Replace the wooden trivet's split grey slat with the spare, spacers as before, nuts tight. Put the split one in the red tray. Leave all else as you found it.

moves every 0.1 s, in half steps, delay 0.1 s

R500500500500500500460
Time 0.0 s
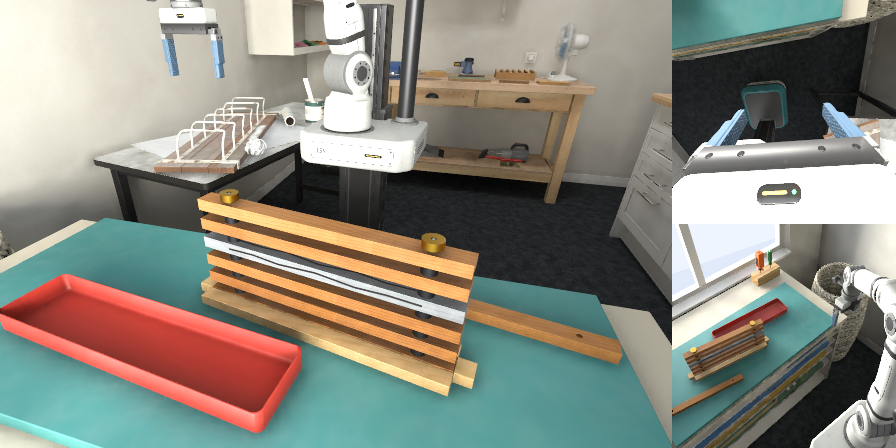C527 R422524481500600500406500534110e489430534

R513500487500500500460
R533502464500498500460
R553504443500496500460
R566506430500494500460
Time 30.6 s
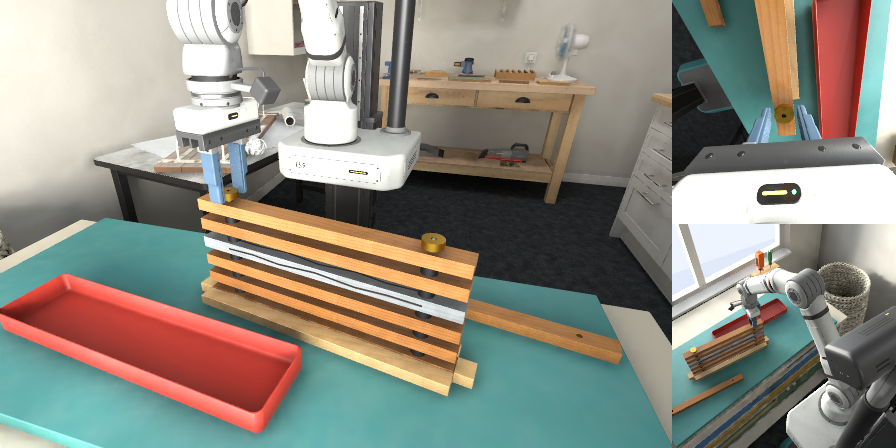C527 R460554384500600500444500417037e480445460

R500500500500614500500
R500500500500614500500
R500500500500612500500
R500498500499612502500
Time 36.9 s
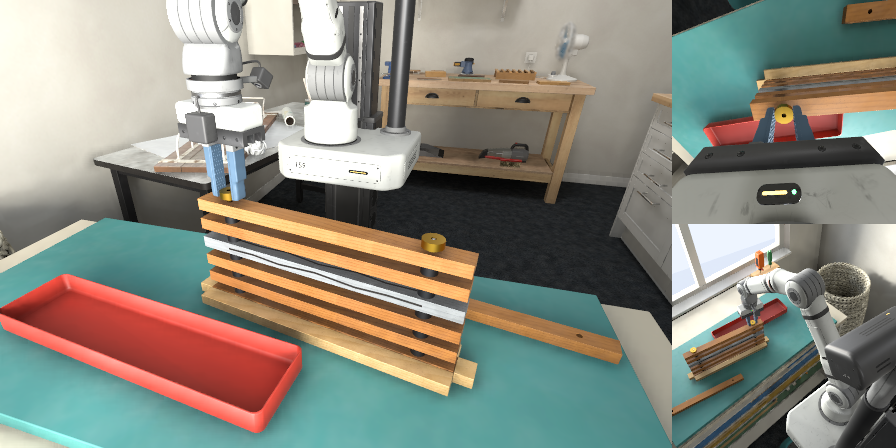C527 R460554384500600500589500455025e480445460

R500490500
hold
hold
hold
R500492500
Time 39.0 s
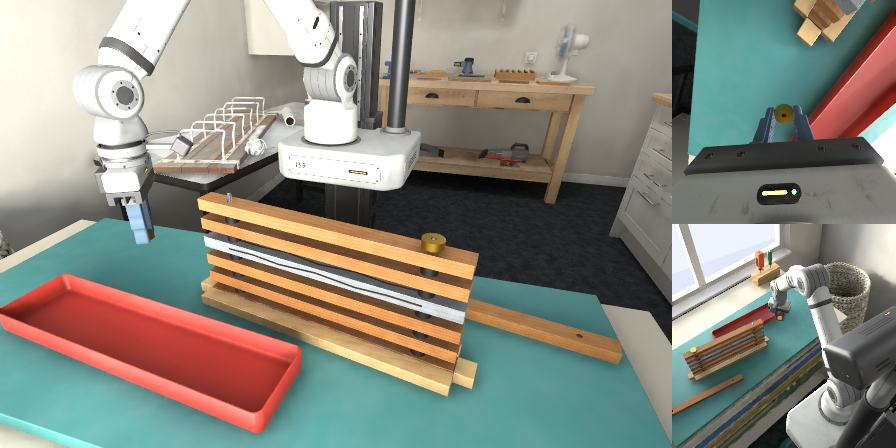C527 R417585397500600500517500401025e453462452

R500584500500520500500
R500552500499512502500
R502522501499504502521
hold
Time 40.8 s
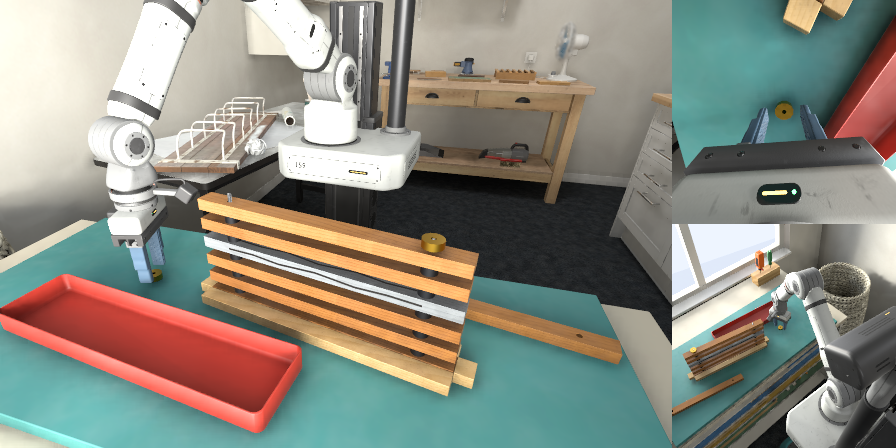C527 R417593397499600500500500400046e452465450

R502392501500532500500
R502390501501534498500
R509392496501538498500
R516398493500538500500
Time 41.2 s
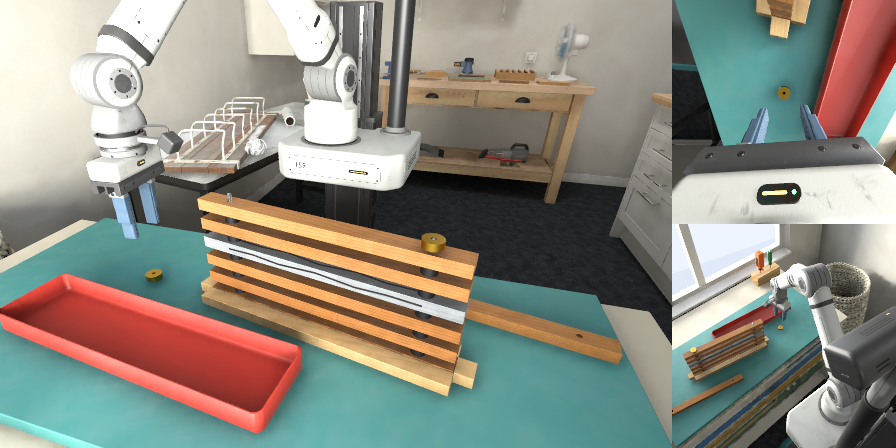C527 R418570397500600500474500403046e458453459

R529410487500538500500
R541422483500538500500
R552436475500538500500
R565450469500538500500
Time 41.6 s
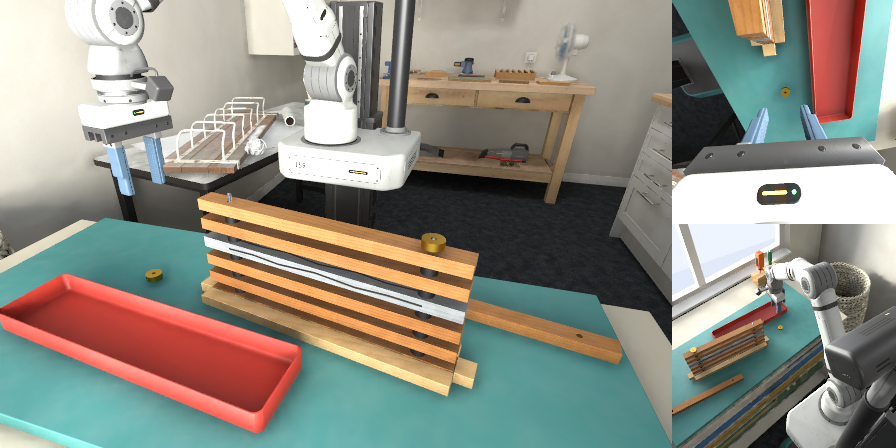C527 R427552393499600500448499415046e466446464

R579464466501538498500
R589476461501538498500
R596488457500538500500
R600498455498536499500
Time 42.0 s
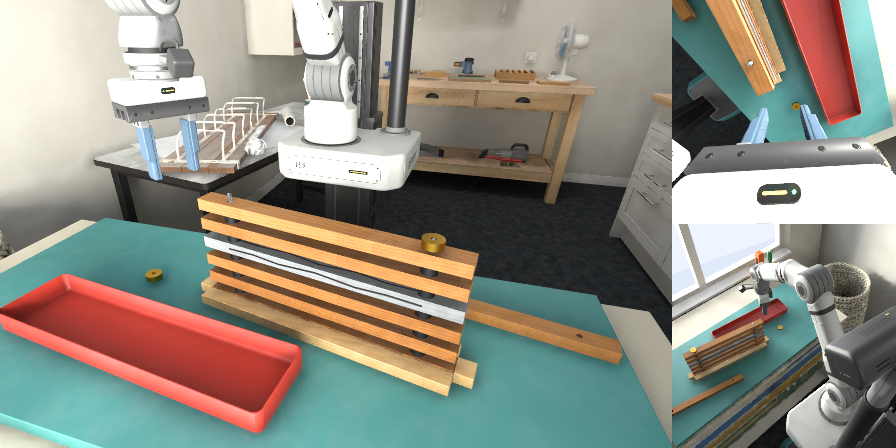C527 R443547386500600500429500430046e472445463

R602502454498536499500
R602502454500536500500
R602502454500534500500
R601500453498534499500
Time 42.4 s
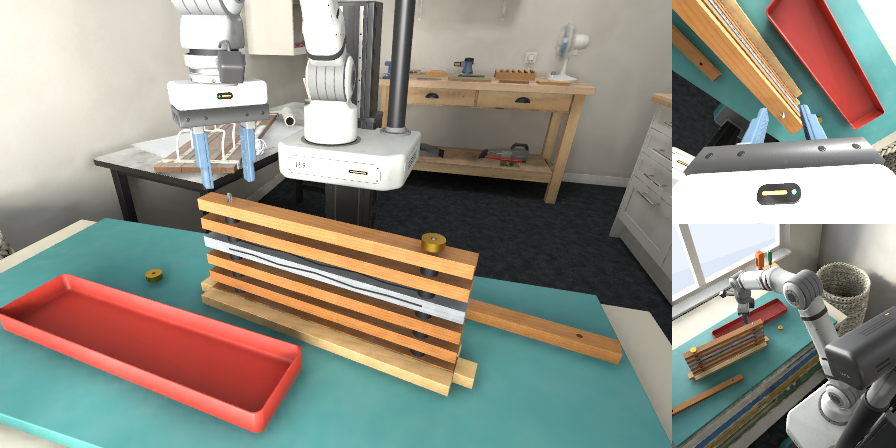C527 R467547376499600500411499454046e484446457

R602500454499536497500
R602502454499536497500
R602502454498534499500
R602502454500534500500
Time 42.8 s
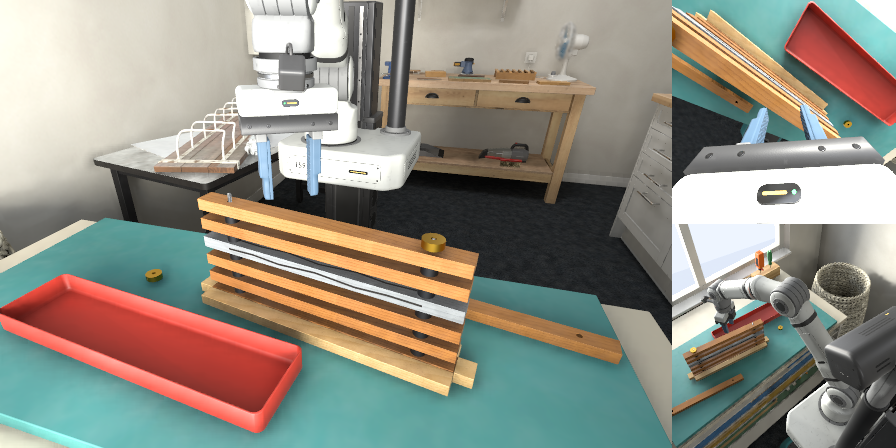C527 R487547367500600500403500476046e490449453

R602500454500536500500
R601502453498536499500
R601502453498534499500
R599500457498534499500
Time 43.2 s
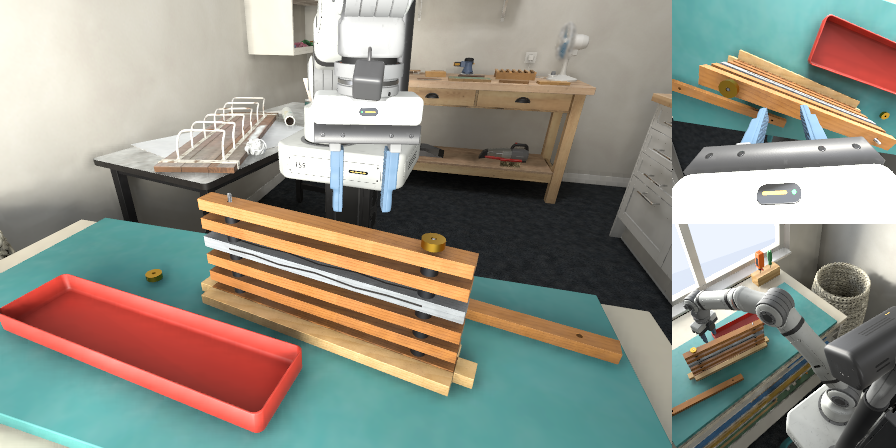C527 R509548358499600500400499502046e500455446

R589502461500530500500
R571502468500524500500
R541500483498514499500
hold
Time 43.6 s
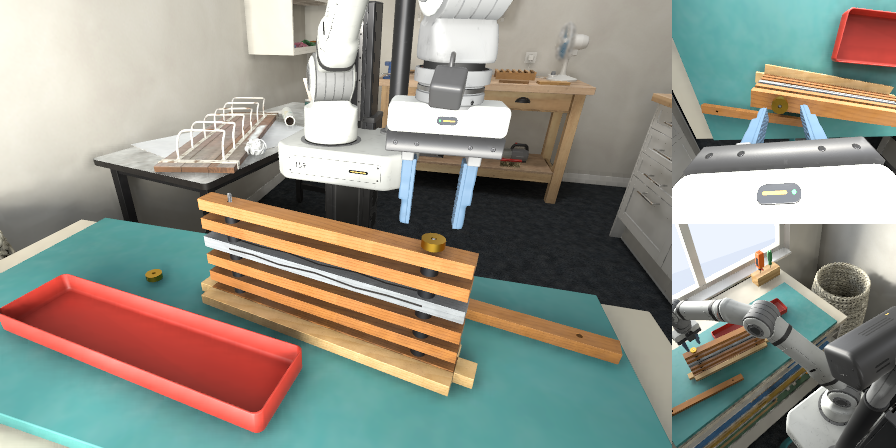C527 R526548350499600500402499522046e509464439

hold
R498500499
hold
R500502500
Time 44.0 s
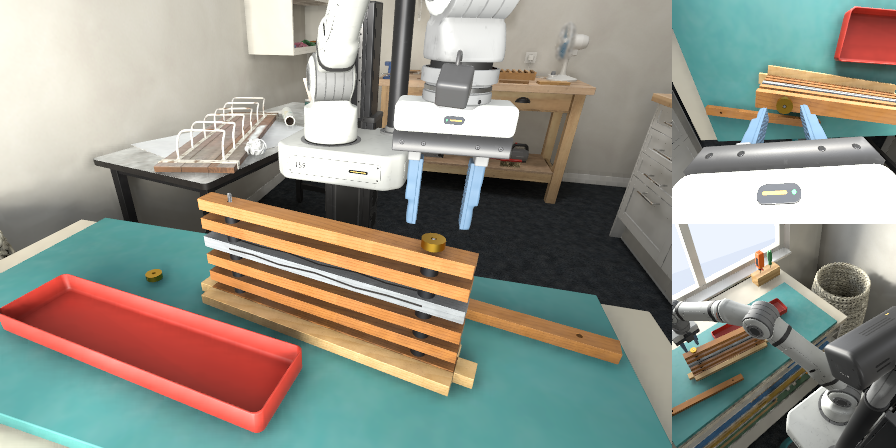C527 R527548350499600500403500523046e510465438

R499516502
R497532501501500498500
R497538501
R499530502
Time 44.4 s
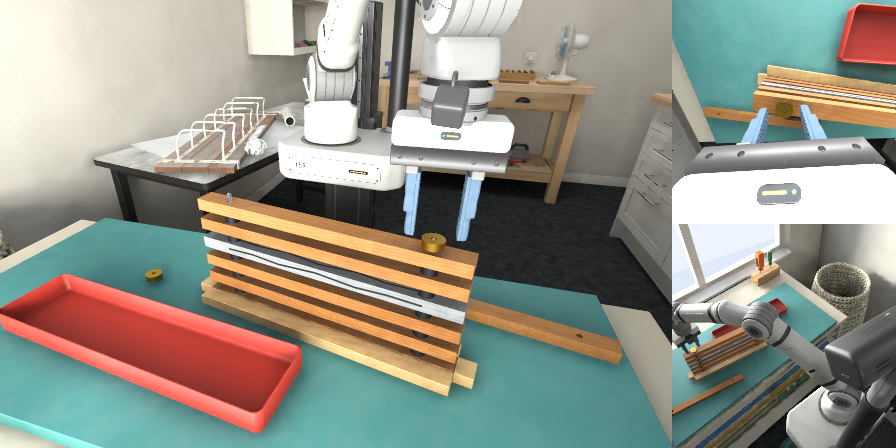C527 R526552350500600500403500523046e510466438

R501518503
hold
hold
R500498500500500500460
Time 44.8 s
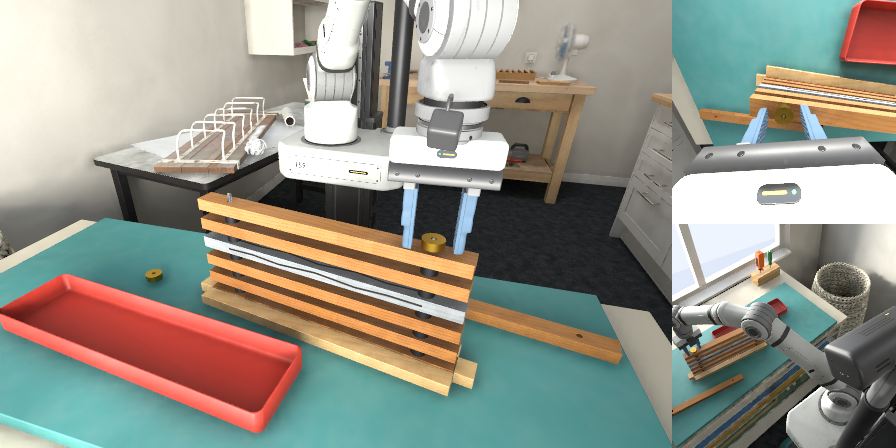C527 R526556350500600500403500523046e510467437

R500498500500500500460
R500500500500500500460
R500500500500500500461
hold
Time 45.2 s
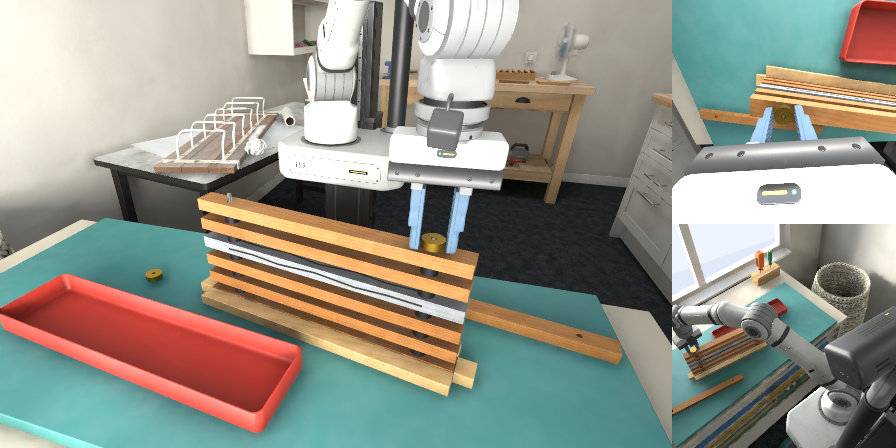C527 R527556350500600500403500523027e510467437

hold
hold
hold
R500500500500454500500
R500500500500408500500
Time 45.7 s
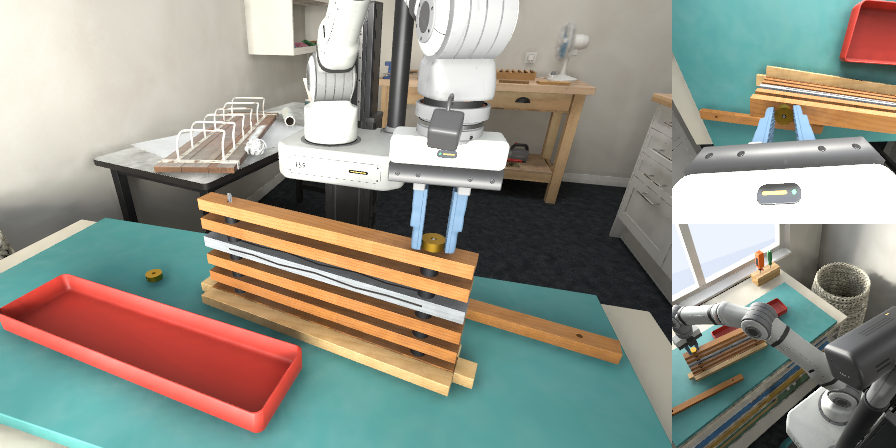C527 R527556350500600500401500510026e510467437

R499500502500388500500
R499500502500388500500
R499500502500388500500
R499500502500386500500
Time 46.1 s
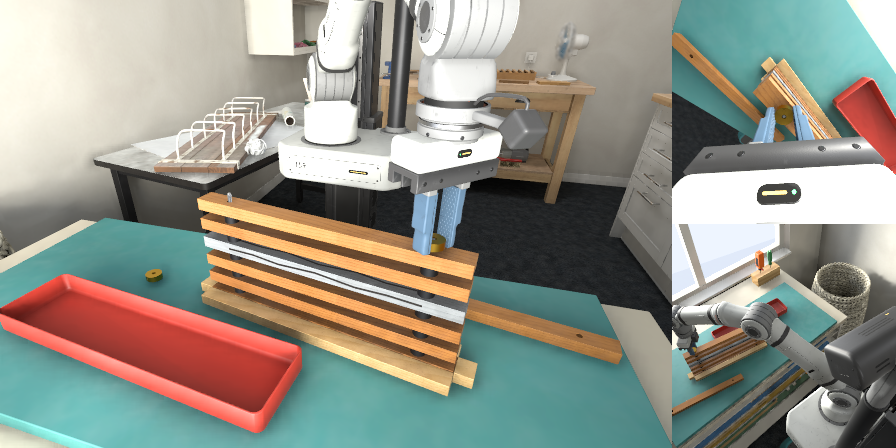C527 R527556350500600500425500434025e510467437

R499500502500386500500
R499500502500388500500
R497500501500388500500
R497500501500386500500
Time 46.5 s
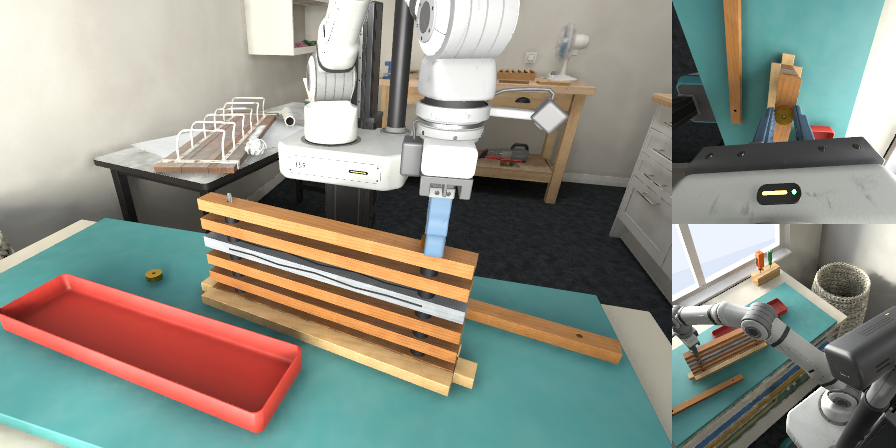C527 R527556350500600500488500401025e510467437

R497500501500386500500
R497500501499388502500
R498500499499388502500
R498500499500388500500
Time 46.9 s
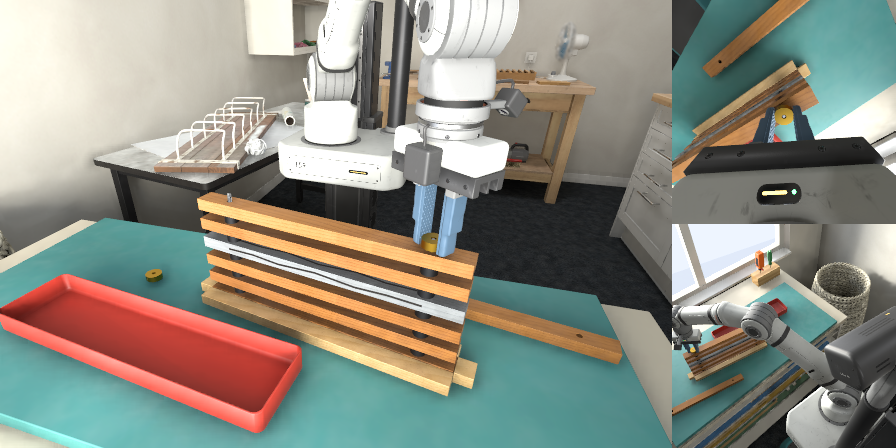C527 R527556350500600500574500432025e510467437

R498500499500386500500
R500500500499394502511
R500498500499434502500
R500498500500476500500
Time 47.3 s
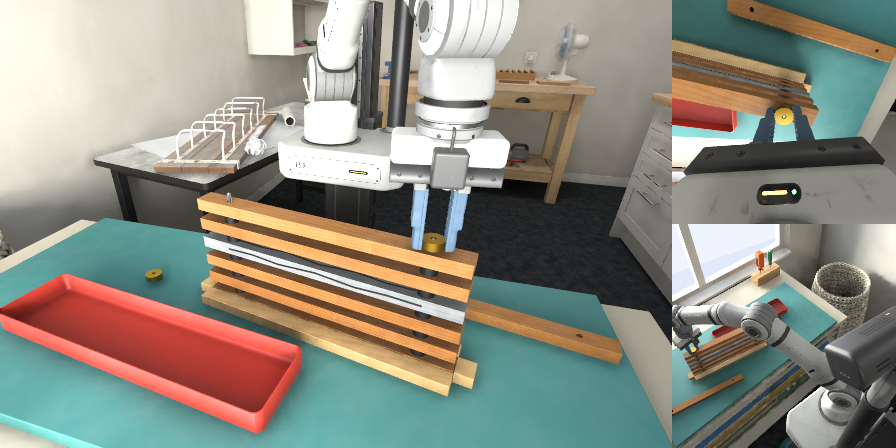C527 R527556350500600500600500495030e510467437

R500498500
R500498500500508500500
R500498500499546502500
R500500500499588502500
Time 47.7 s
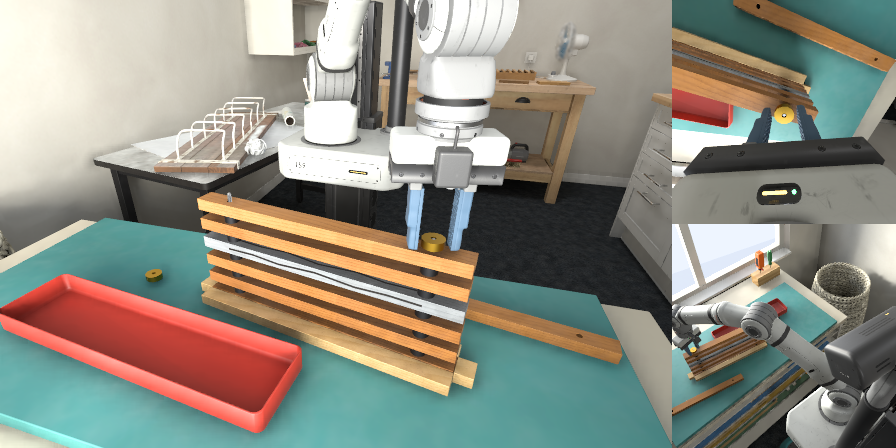C527 R526555350500600500599500483036e510467437

R500500500500610500500
R500500500500612500500
R500500500500612500500
R502500501500612500500
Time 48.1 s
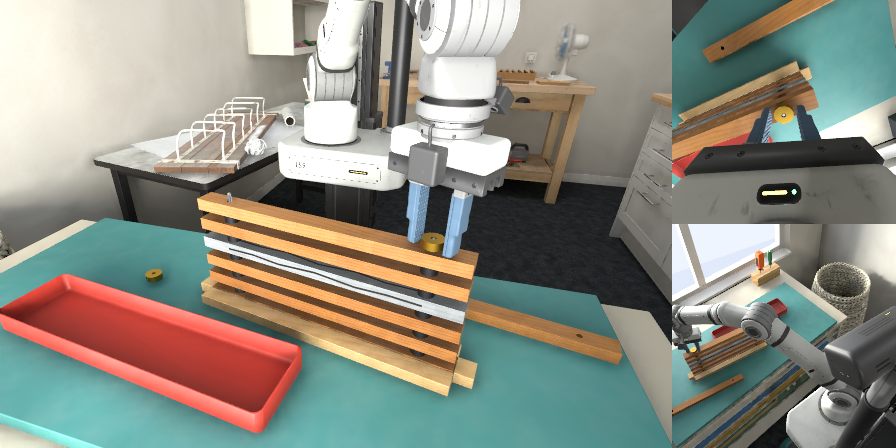C527 R526555350500600500564500423036e510467437

R499498502500614500500
R499498502500614500500
R500500500500612500500
R500500500500612500500
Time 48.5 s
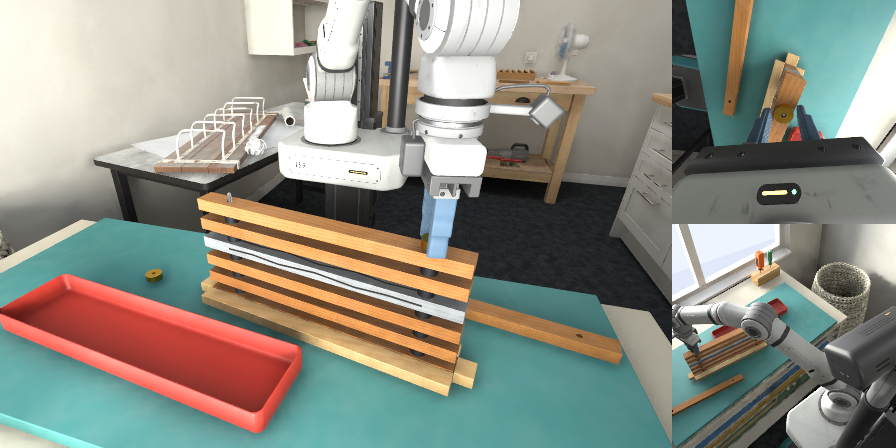C527 R526555350500600500475500403036e510467437

R500500500499612502500
R500498500499612502500
R502498501500612500500
R500500500498614499500
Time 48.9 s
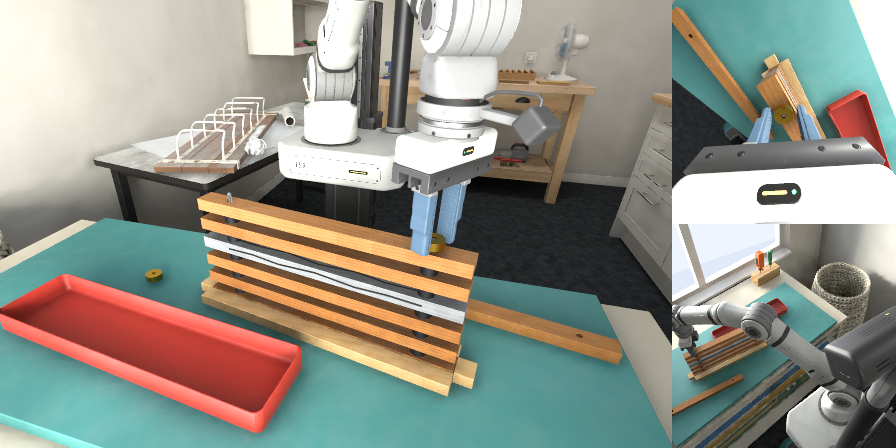C527 R527555350500600500412500453036e510467437

R499500502498614499500
R499500502500612500500
R500500500500612500500
R500500500500612500500
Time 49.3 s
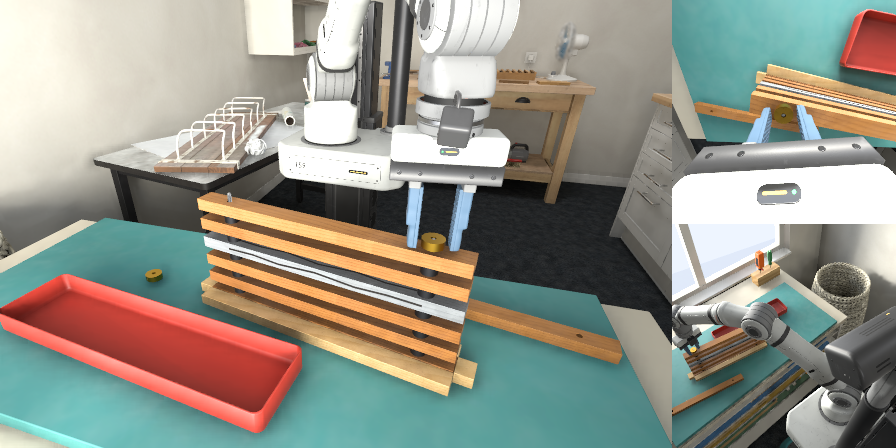C527 R526555350500600500403500525036e510467437

R500498500500612500500
R500498500500612500500
R500500500500614500500
R500500500497614501500
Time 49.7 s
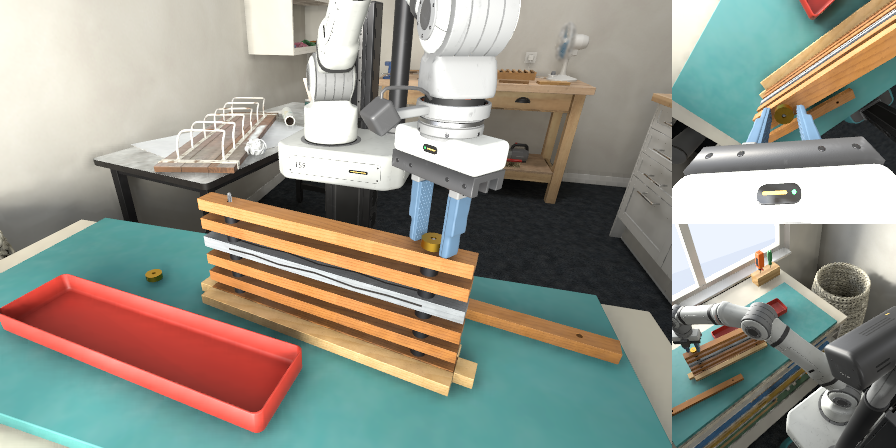C527 R526555350500600501453499588036e510467437

R502500501497612501500
R502500501500612500500
R500500500500612500500
R498500499500604500500
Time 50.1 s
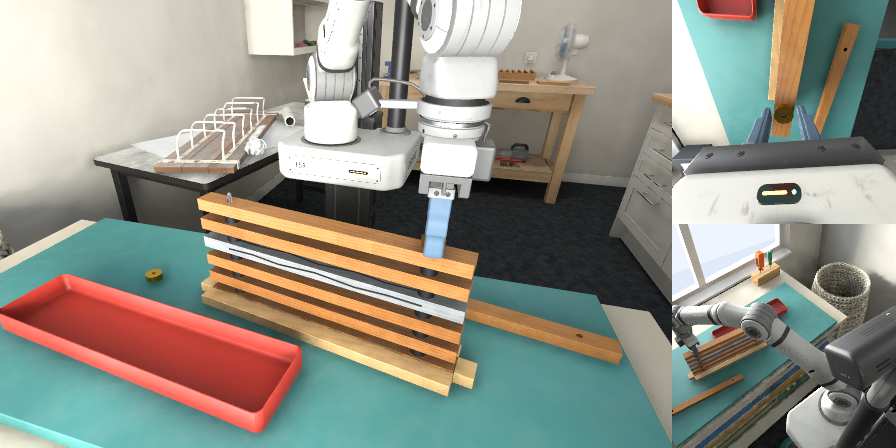C527 R527555350500600500534500594036e510467437

R499498502498566499500
R499498502500526500500
R500498500500504500500
R503500499500498500464
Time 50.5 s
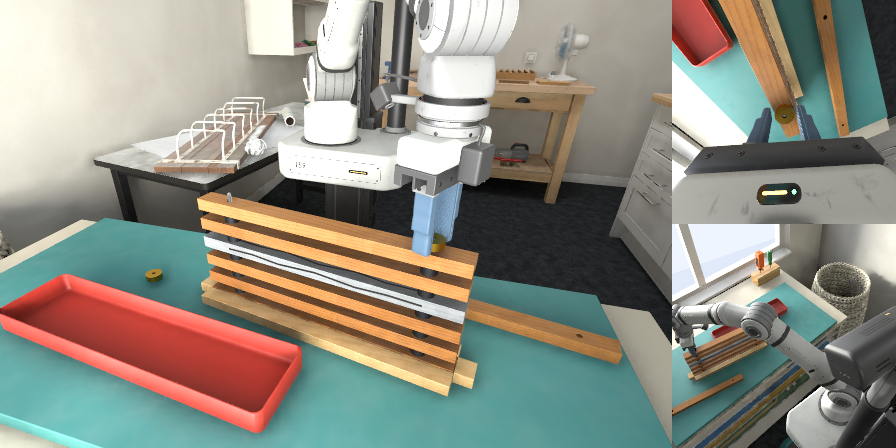C527 R526555350500600500569500573036e510467437

R502500501
hold
hold
R500502500
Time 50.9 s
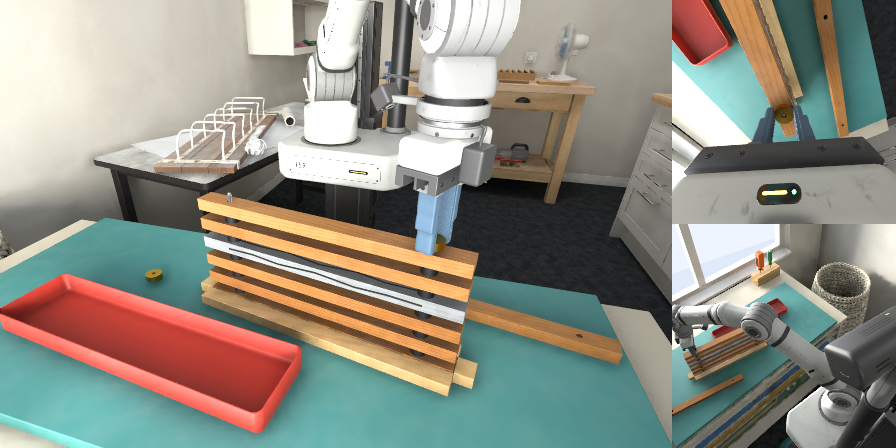C527 R527555350500600500568500573026e510467437

hold
hold
hold
R500500500500454500500
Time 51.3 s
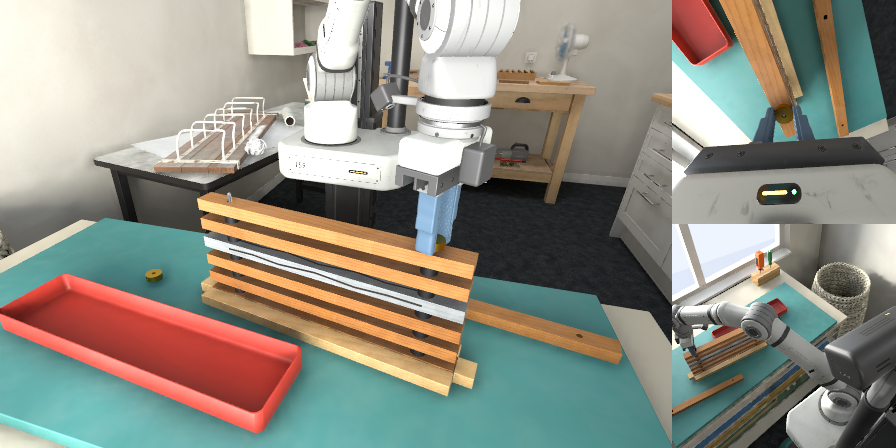C527 R527555350500600500568500573025e510467437

R500500500500408500500
R500502500500390500500
R500502500500388500500
R500502500500386500500
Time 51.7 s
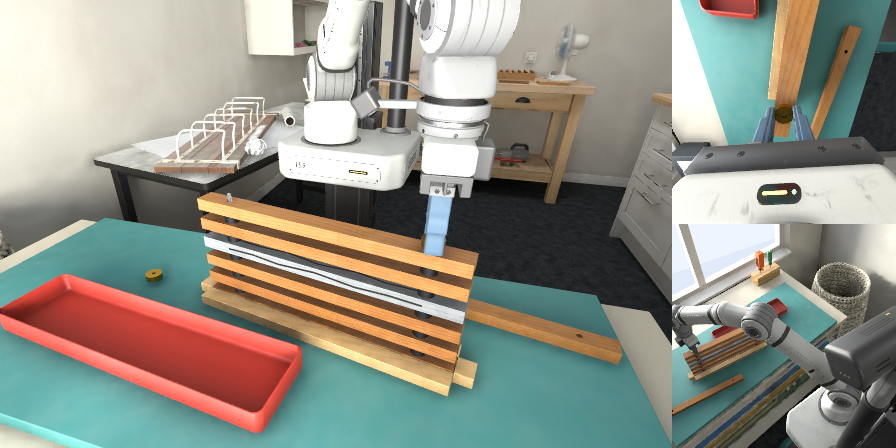C527 R527555350500600500511500599025e510467437

R500502500500388500500
R500502500500388500500
R500502500500386500500
R500502500502386501500
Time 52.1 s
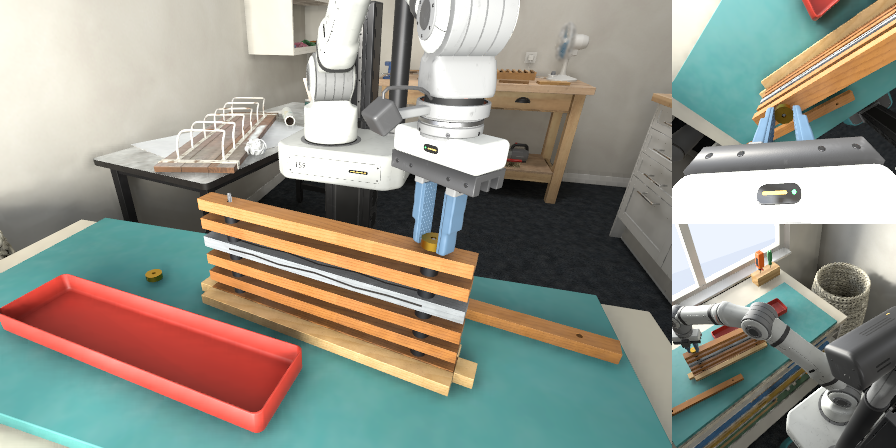C527 R527555350500600500426500567025e510467437

R500502500502388501500
R500502500502388501500
R500502500502388501500
R500502500502388501500
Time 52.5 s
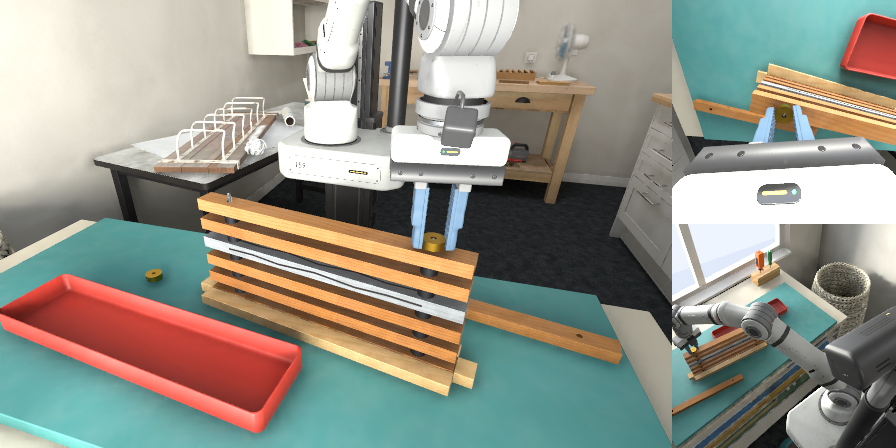C527 R527555350500600500400500490025e510467437

R500502500500386500500
R500502500500386500500
R500502500500388500500
R500502500502388501500
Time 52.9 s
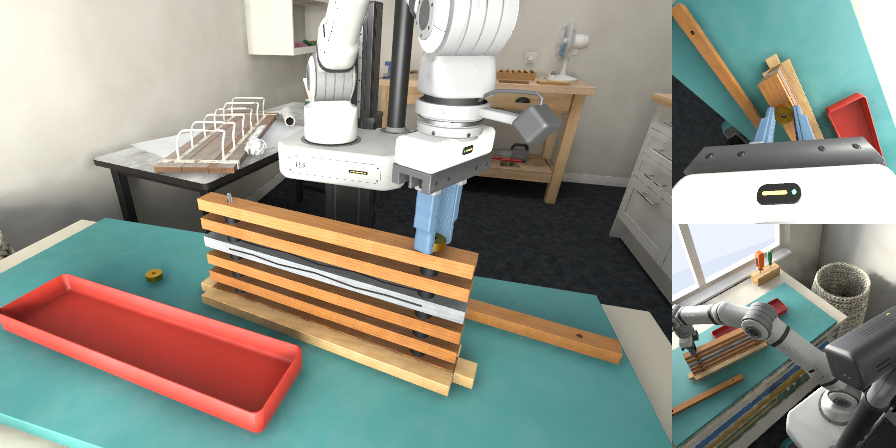C527 R527555350500600500433500426025e510467437

R500502500502388501500
R500502500500386500500
R500502500500386500500
R500502500500388500500
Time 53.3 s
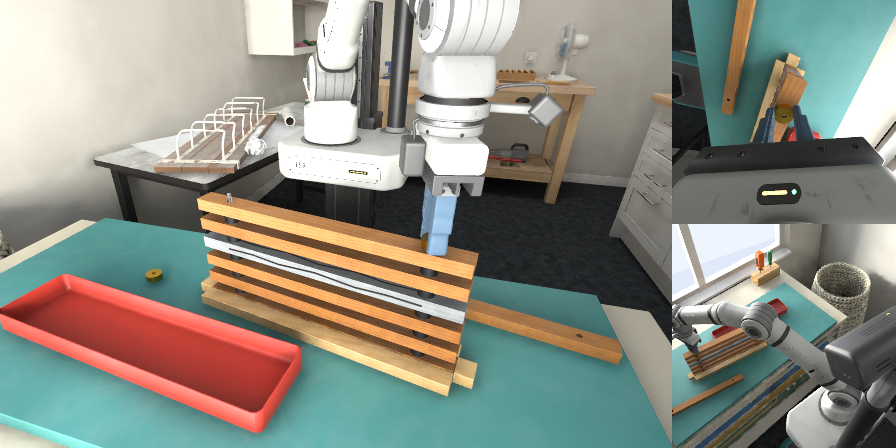C527 R526555350500600500520500402025e510467437

R500502500502388501500
R500502500502388501500
R500502500502388501500
R500502500502386501500
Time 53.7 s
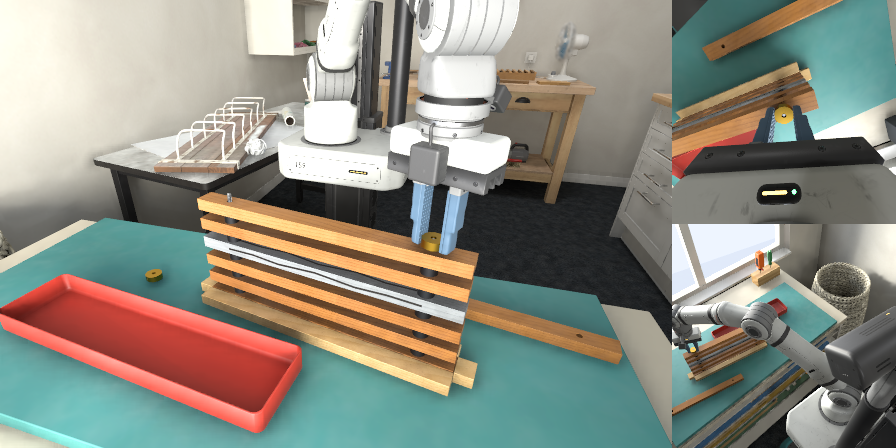C527 R526555350500600500580500440025e510467437

R500502500502394501511
R500502500500434500500
R500500500500476500500
R499496502
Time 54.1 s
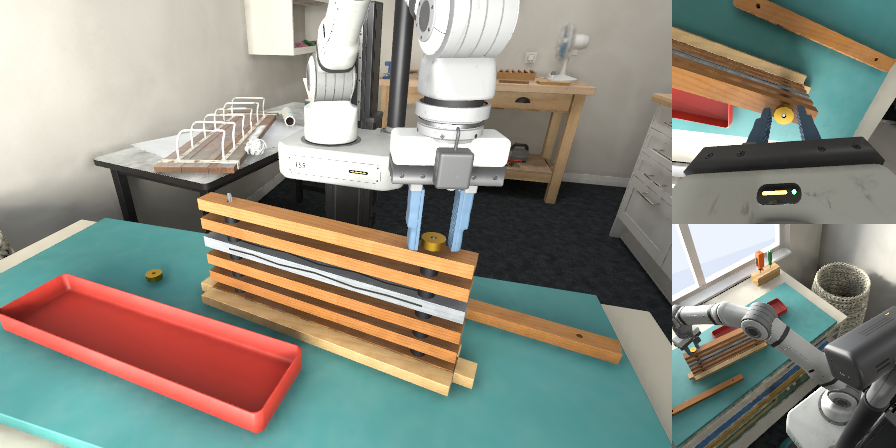C527 R527555350500600500600500497036e510467437

R499496502499508502500
R500500500500546500500
R502500501500588500500
R500500500500610500500
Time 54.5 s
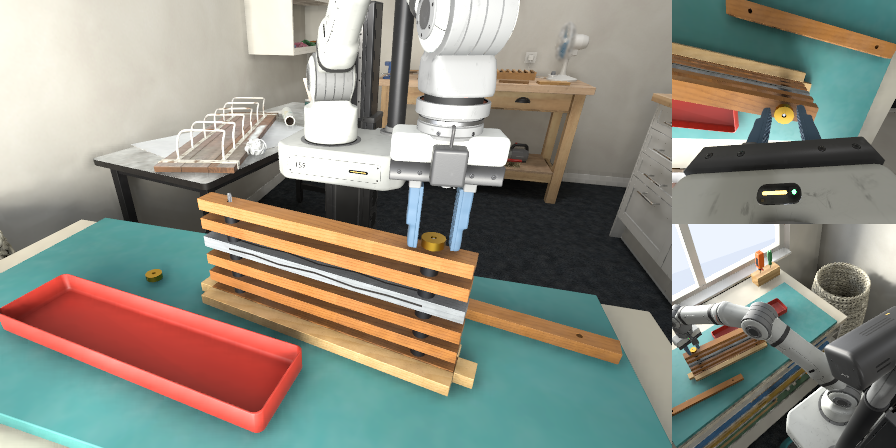C527 R526555350500600500597500475036e510467437

R500498500500612500500
R500500500500612500500
R500500500500612500500
R500500500500614500500
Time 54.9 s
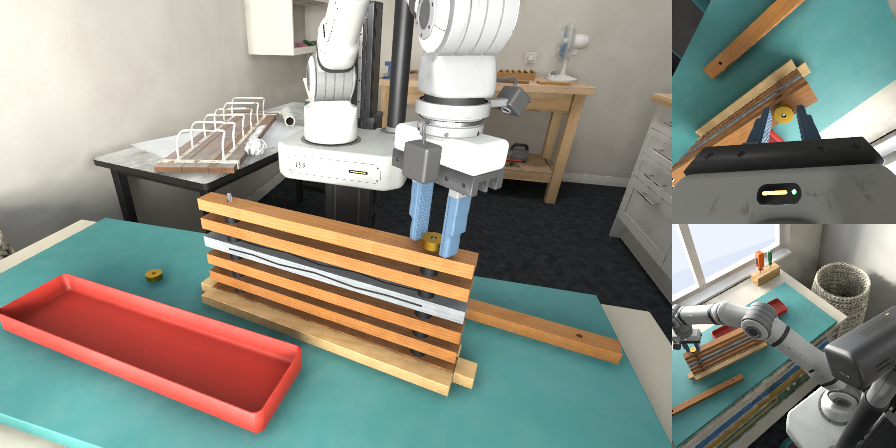C527 R526555350500600500546500411036e510467437

R500498500500614500500
R499500502500612500500
R499500502500612500500
R500500500500612500500
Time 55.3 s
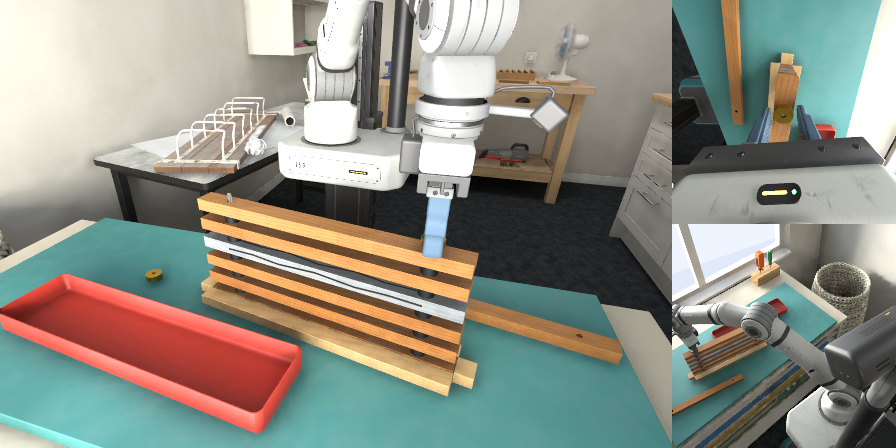C527 R526555350500600500465500406036e510467437

R500498500500612500500
R502500501500612500500
R502500501500614500500
R500500500500614500500
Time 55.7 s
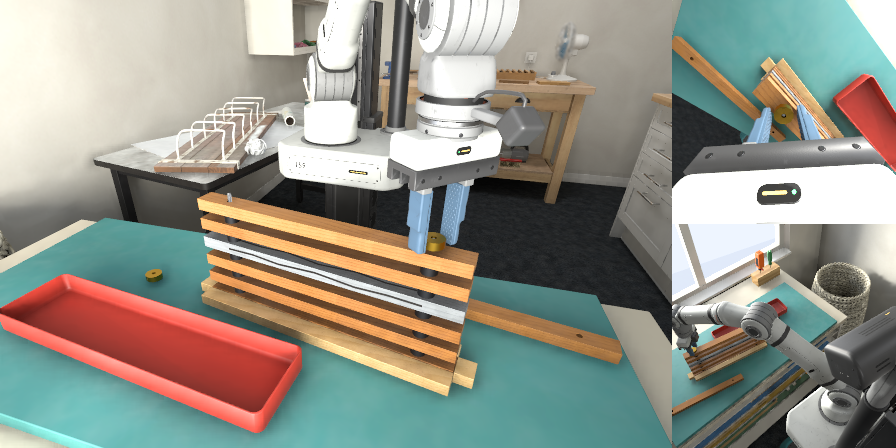C527 R527555350500600500407500463036e510467437

R500500500500612500500
R500498500500612500500
R500498500500612500500
R500500500500612500500
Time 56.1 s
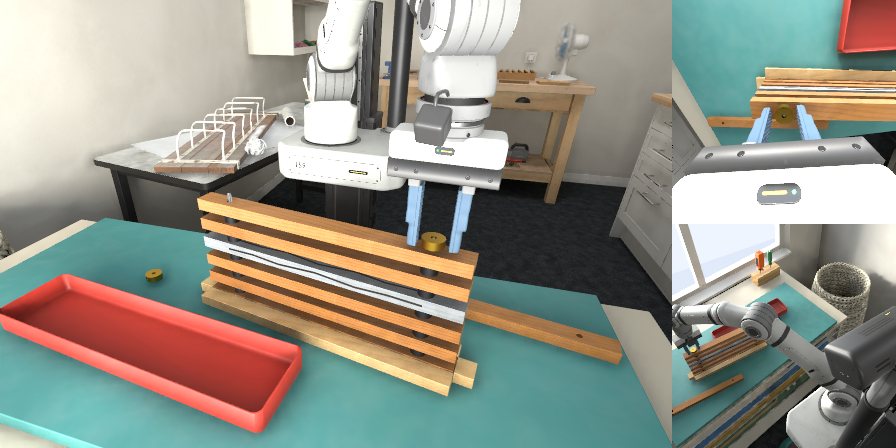C527 R527555350500600500415500553036e510467437

R499500502500612500500
R499500502499614502500
R500498500499614502500
R500500500498612499500
